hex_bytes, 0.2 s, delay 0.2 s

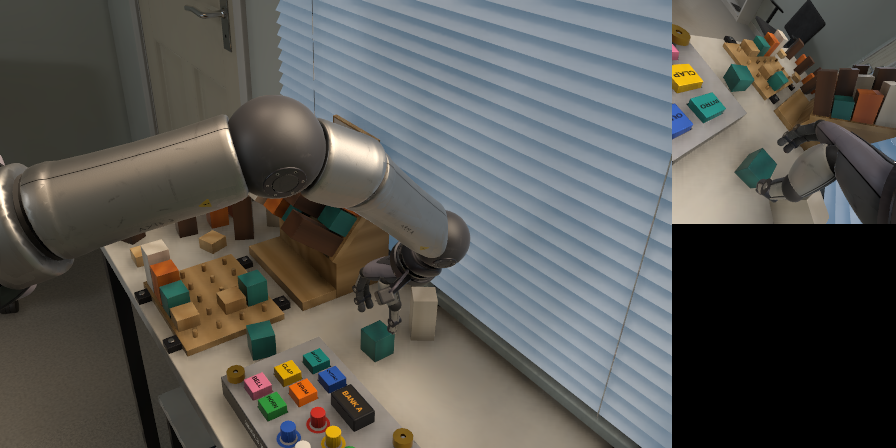R 59 599 744, 0 100 0, -57 -1 82, 49, tips 13 8 105, 20 70 105, 5 70 106, -8 34 55. Base. Camera 1390, 0 51 86, 100 0 0

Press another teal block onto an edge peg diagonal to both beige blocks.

7FF7FE80C80080080064D800800800800800800800800800800800800800800800
